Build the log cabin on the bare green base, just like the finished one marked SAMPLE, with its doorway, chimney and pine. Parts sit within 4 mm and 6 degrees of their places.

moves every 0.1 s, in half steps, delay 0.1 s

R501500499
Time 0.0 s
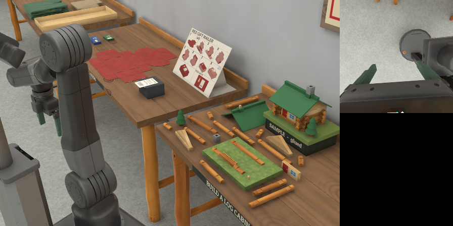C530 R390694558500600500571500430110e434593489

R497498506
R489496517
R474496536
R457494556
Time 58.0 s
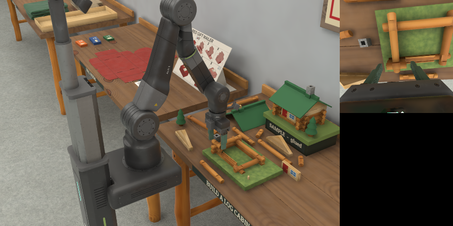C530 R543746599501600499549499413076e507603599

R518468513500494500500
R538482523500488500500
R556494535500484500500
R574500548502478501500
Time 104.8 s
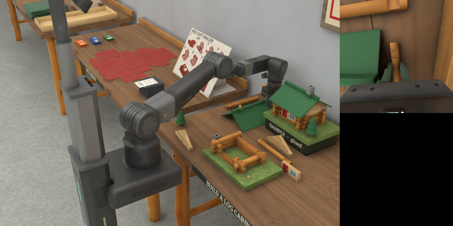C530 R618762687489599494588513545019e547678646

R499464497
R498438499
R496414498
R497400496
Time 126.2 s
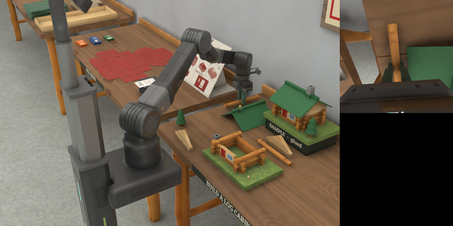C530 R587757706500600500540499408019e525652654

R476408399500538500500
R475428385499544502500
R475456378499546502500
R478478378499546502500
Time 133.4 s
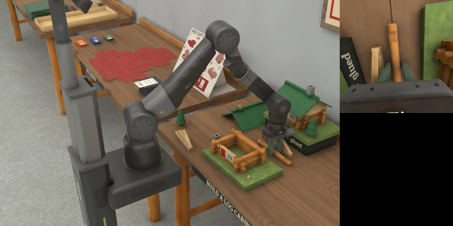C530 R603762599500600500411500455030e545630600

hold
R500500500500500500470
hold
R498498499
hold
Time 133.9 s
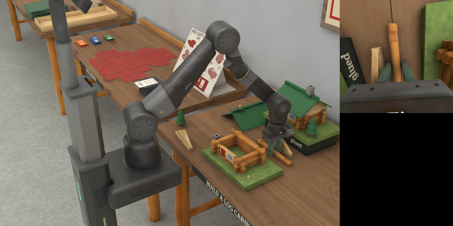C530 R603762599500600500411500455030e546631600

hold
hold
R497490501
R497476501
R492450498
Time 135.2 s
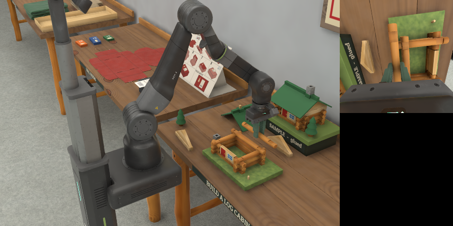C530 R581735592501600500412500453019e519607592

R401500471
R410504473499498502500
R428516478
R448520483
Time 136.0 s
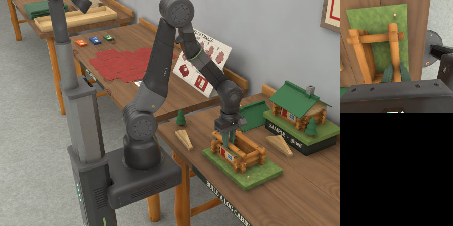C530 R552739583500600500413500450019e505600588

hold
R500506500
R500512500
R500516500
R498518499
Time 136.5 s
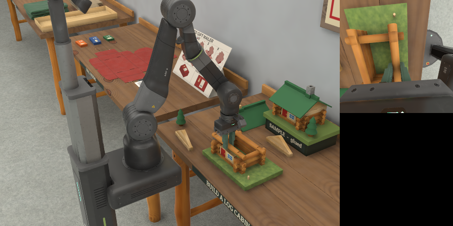C530 R552740583500600500413500450019e507601588

R498516499
R497510501
R497504501
hold
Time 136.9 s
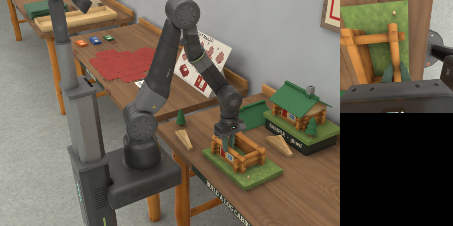C530 R552744583500600500413500450019e510603589

hold
R500500500500500500523
hold
hold
hold
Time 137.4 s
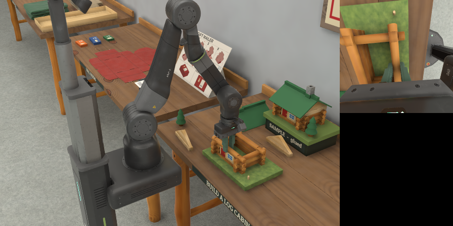C530 R552744583500600500413500450019e511603589

hold
hold
hold
hold
R498482499500500500492
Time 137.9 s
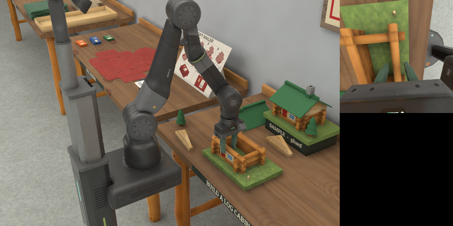C530 R552744583500600500413500450042e511603589

R500466500
R511458505501502498500
R525460512
R547474521502500496500
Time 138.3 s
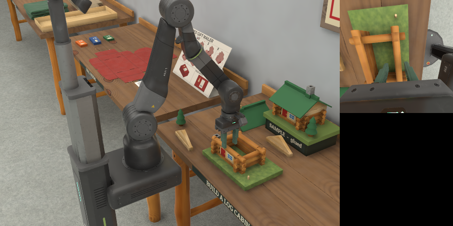C530 R554737583501600500413501451034e505600588

R570492530503500495500
R588500539504502493500
R600500545504502493500
R605498545505502494500
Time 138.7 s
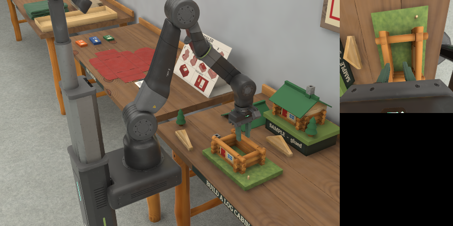C530 R571735591505600502413505452034e510603590

R607500546506502492500
R605508545504502491500
R600518545504504491500
R588526539504502491500
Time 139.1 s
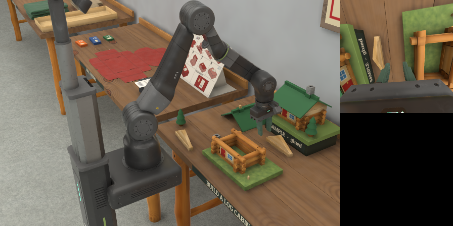C530 R594736601510599505412511454034e523610595

R570528530504502493500
R546520520
R527512513502500496500
R511504505
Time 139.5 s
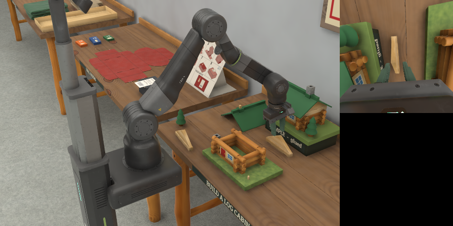C530 R608742607513599507412515455034e533619599

R502500501
hold
hold
R500508500
R502518501
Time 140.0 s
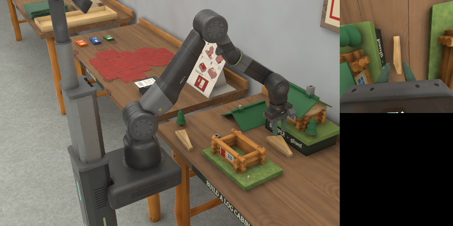C530 R609742608514599507412516455034e534620599

R504530502
R504536502
R503534504
R503526504
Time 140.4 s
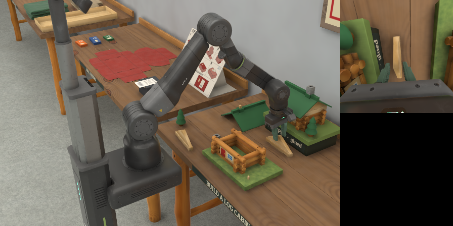C530 R610750608514599507412516455034e538623600

R500518500
R500510500
hold
hold
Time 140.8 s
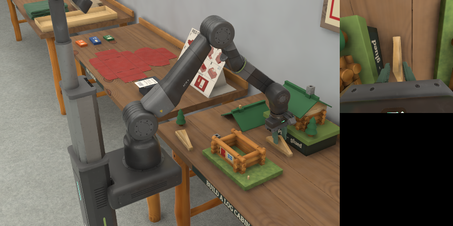C530 R611753608514599507412516455034e541626601

hold
R498498499500500500466
hold
hold
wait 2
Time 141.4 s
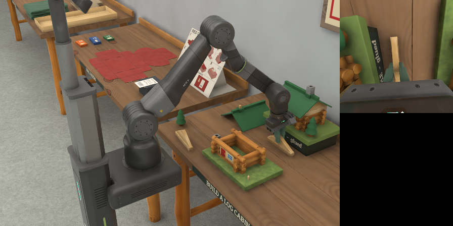C530 R611753608514599507412516455013e541626601

hold
R496492500
R496482500
R493460496500494500500
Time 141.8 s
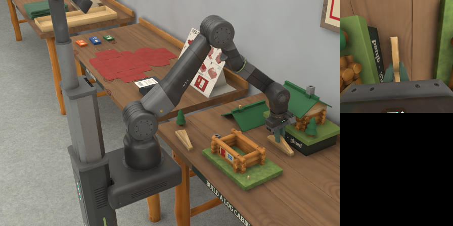C530 R611752608514599507412516455013e541626601

R486436488499484502500
R470420474499468502500
R454414462496450503500
R442420451496434504500
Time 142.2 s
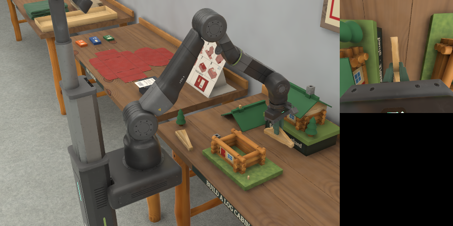C530 R608741605512599509419515444013e533618597

R433436442493424505500
R429458436491418505500
R427480435491416505500
R427494435491416505500
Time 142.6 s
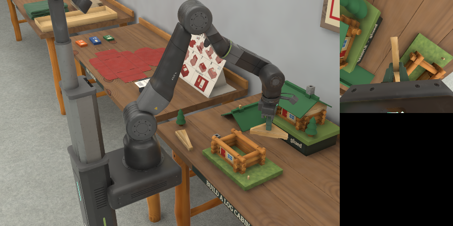C530 R592726591504600508468509406013e520608589

R429498436490418502500
R434500439491422500500
R442500447492430498500
R454504457494446499500
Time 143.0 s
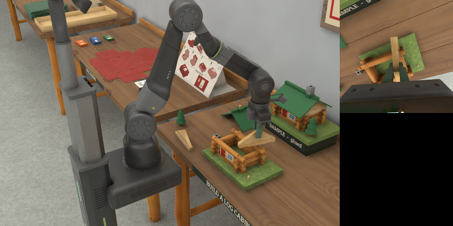C530 R578726578500600503528503404013e512603584

R469510473496466500500
R483512485497482501500
hold
hold
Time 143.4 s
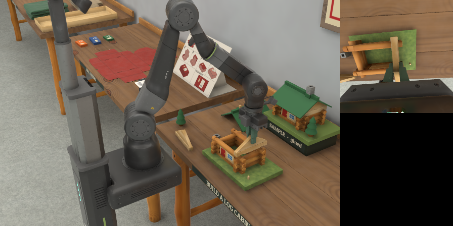C530 R572728572500600500549500413013e509602582

hold
R497504501
R497510501
R500514500
R500516500
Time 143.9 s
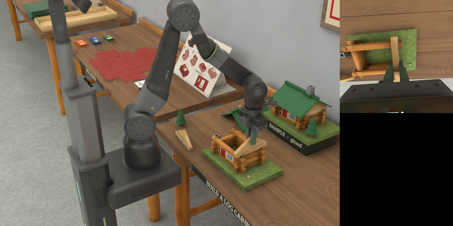C530 R572729572499600500549500413013e511602582

R498516499499500497500
R497510501
R497504501
hold
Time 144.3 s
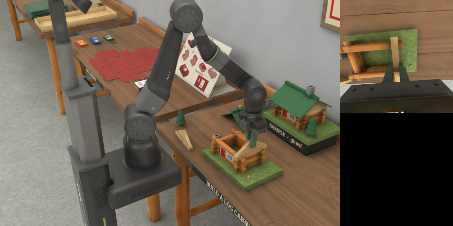C530 R572733572500600500549500413013e513603583

hold
R497500501500500500523
hold
hold
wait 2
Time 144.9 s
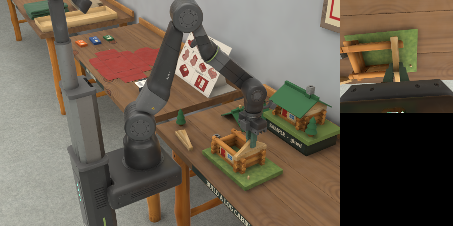C530 R572733572500600499549499413013e513603583

R500500500
hold
hold
hold
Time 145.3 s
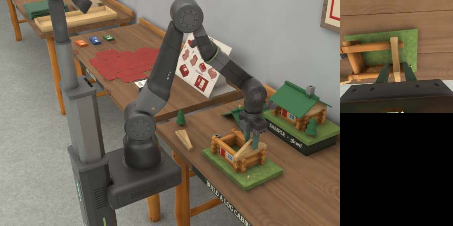C530 R572733572500600500549500413036e513604583

R497482501500500500503
R497466501
R497450501
R495444502500498500500
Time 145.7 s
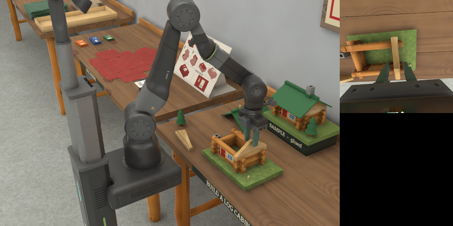C530 R572728572500600500549500413036e510602582

R486460511500492500503
R473482522500482500500
R453496541500470500500
R433500558500458500500
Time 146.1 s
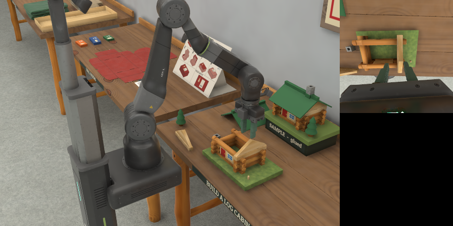C530 R568721576500600500558499418039e502599582

R415508572500446500500
R406516581500440500500
R405528584502438501500
R403540584502438501500
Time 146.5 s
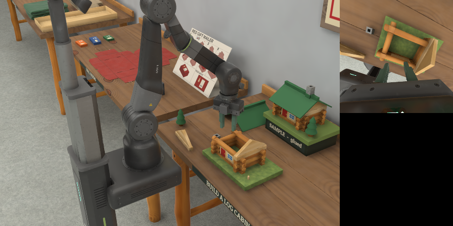C530 R550724592501600499586499449039e490596586

R404548582502436501500
R403552584502436501500
R405548584502438501500
R405542583502440501500
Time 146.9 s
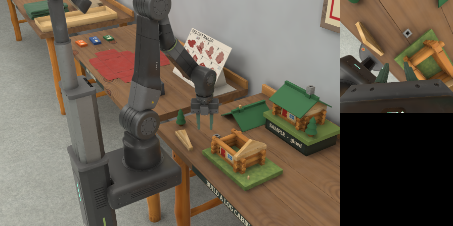C530 R528734611501600499600499494039e485596593

R415534572501446503500
R430526559501454503500
R452518543502468501500
R471512528502480501500
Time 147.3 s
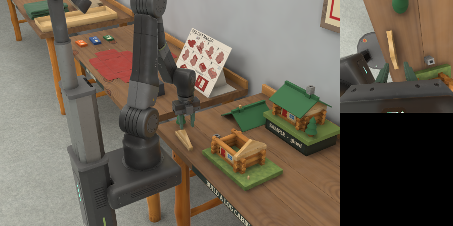C530 R512741625501600499595500532039e482597604

R488504512
R496500503
R500500500502500501500
hold
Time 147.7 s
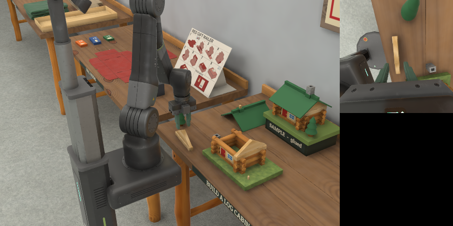C530 R509742628500600500593500538039e481598607

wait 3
R501500498
hold
R501500498
hold
hold
R500516500
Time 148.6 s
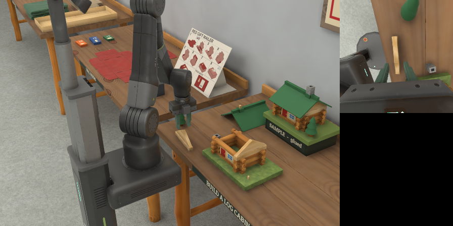C530 R509742628500600500593500538039e481598607

R500532500
R500542500
R500542500
R500532500
